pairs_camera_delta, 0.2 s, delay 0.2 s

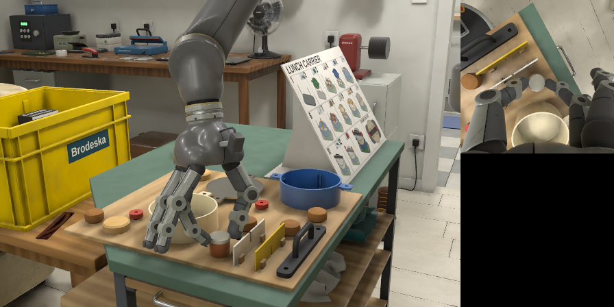R -20 123 829, 12 99 2, -89 11 -45, 31, tips 0 -29 175, 30 106 170, 0 25 178, -30 106 171. Base. Camera 415, -2 -95 -30

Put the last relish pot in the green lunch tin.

position x=-2 y=-40 z=-4 rotation rx=+0.0 ry=+1.2 rz=+0.4 grip=-15 thumb thumb_x=+0 thumb_y=+5 thumb_z=-1 index index_x=+0 index_y=-10 index_z=+6 middle middle_x=+0 middle_y=-8 middle_z=-2 ring ring_x=+0 ring_y=-7 ring_z=+4 | base forward=+0 left=+0 turn_left=+0.0
